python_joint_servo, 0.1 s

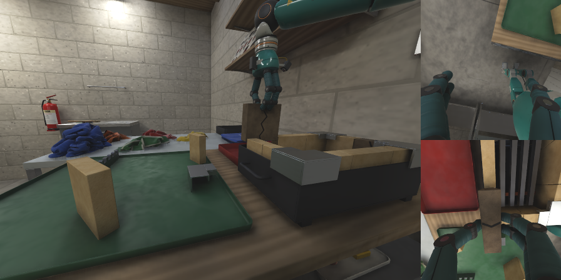R joints 116 84 -86 86 -73 95 39, 520 -377 227, 0 0 -100, -98 20 0, 25, tips 0 -21 145, 12 22 146, -12 22 146. L joints 112 114 -60 125 -56 107 -46, 301 364 304, 0 0 -100, 0 -100 0, 126, tips 0 75 145, 12 -74 147, -12 -74 147. Torso joints 438. Base. Head -26 12. Camera 188 -41 210, 88 -43 -20, -43 -90 0
right.servo_j([2.025, 1.466, -1.500, 1.499, -1.268, 1.650, 0.673])
right.gripper.move(0.025)
right.move_thumb(0.000, -0.021, 0.145)
right.move_index(0.012, 0.022, 0.146)
right.move_middle(-0.012, 0.022, 0.146)
left.servo_j([1.954, 1.984, -1.039, 2.176, -0.970, 1.873, -0.801])
left.gripper.move(0.126)
left.move_thumb(0.000, 0.075, 0.145)
left.move_index(0.012, -0.074, 0.147)
left.move_middle(-0.012, -0.074, 0.147)
torso.move(0.438)
base.move(0.000, 0.000, 0.000)
head.move(-0.449, 0.202)

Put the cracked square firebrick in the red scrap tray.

right.servo_j([2.097, 1.398, -1.521, 1.308, -1.265, 1.728, 0.571])
right.gripper.move(0.010)
right.move_thumb(0.000, 0.012, 0.127)
right.move_index(0.012, -0.006, 0.134)
right.move_middle(-0.012, -0.006, 0.134)
left.servo_j([1.961, 1.983, -1.032, 2.172, -0.966, 1.880, -0.798])
torso.move(0.435)
head.move(-0.447, 0.201)
